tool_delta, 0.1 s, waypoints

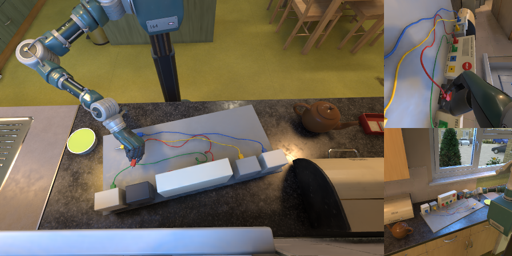R -247 676 211, -15 76 -63, 97 0 -23, 4, tips 15 33 124, 16 59 125, 7 44 63, -10 42 57, -22 41 52. Base. Camera 769, -2 89 46, 100 3 0

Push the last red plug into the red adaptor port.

R494514505487500487496t502513496i502486495m500501500r500501499l500500500 B500500500
